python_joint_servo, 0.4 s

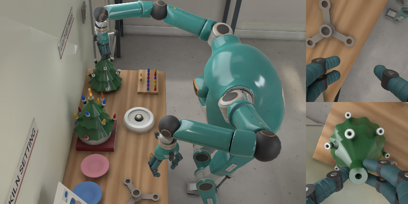R joints 112 50 -78 55 99 -96 -91, 634 -226 192, 0 0 -100, -50 87 0, 16, tips 0 -17 145, 12 17 146, -12 16 146. L joints 80 124 -58 120 -66 84 -135, 328 452 200, 0 0 -100, -91 -42 0, 48, tips 0 33 146, 12 -32 147, -12 -32 147. Torso joints 437. Base. Camera 402 1207 1282, -2 -71 -70, -100 -2 4
right.servo_j([1.960, 0.878, -1.357, 0.957, 1.730, -1.679, -1.580])
right.gripper.move(0.016)
right.move_thumb(0.000, -0.017, 0.145)
right.move_index(0.012, 0.017, 0.146)
right.move_middle(-0.012, 0.016, 0.146)
left.servo_j([1.396, 2.159, -1.014, 2.099, -1.145, 1.474, -2.352])
left.gripper.move(0.048)
left.move_thumb(0.000, 0.033, 0.146)
left.move_index(0.012, -0.032, 0.147)
left.move_middle(-0.012, -0.032, 0.147)
torso.move(0.437)
base.move(0.000, 0.000, 0.000)

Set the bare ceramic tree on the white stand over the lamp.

right.servo_j([1.999, 0.869, -1.343, 0.921, 1.731, -1.727, -1.594])
right.gripper.move(0.001)
right.move_thumb(0.000, 0.002, 0.136)
right.move_index(0.012, 0.001, 0.140)
right.move_middle(-0.012, 0.001, 0.140)
left.servo_j([1.396, 2.164, -1.016, 2.101, -1.145, 1.471, -2.355])
